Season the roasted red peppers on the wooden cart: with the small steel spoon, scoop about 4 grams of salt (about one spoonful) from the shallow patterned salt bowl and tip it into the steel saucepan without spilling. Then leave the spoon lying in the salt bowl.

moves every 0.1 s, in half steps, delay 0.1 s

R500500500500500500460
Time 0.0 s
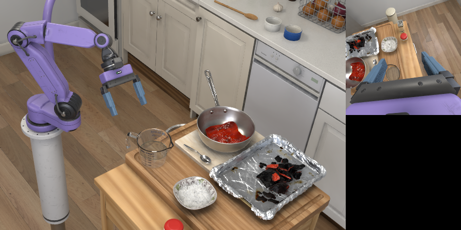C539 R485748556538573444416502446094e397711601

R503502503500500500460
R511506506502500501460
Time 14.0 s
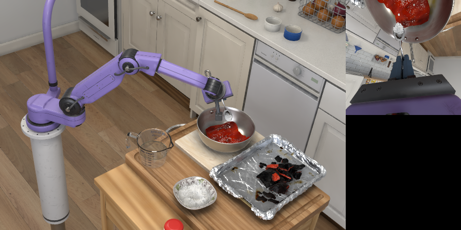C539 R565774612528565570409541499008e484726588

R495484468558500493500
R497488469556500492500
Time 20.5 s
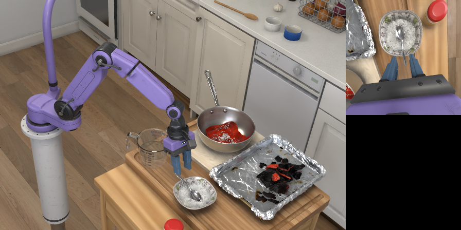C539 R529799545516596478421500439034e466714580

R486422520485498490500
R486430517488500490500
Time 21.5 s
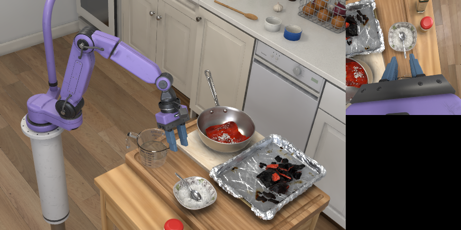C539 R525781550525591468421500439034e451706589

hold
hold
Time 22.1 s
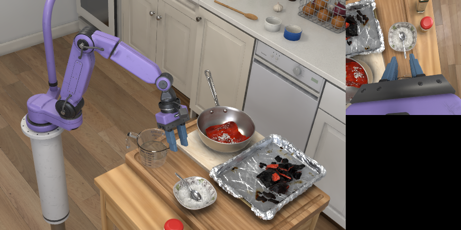C539 R525781550525591468421500439034e451706589

hold
hold
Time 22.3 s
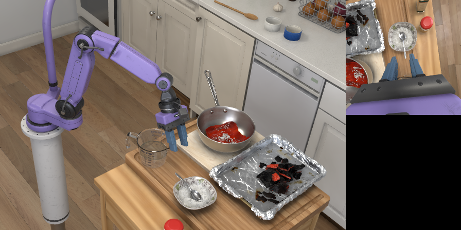C539 R525781550525591468421500439034e451706589

done
